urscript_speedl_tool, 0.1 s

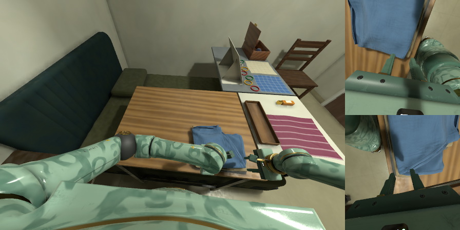R 362 572 148, -11 96 24, -2 -24 97, 40. L 148 570 164, 12 96 24, -6 25 -97, 40. Base. Camera 1476, 0 79 61, 100 0 0

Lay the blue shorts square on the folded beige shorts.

speedl(in_tool([-0.001, -0.001, -0.019, 0.00, 0.00, 0.00]), a=5) # right
rq_move(144) # right
speedl(in_tool([-0.008, -0.008, -0.007, -0.01, 0.02, 0.01]), a=5) # left
rq_move(142) # left
set_base([0.000, 0.000, 0.00])
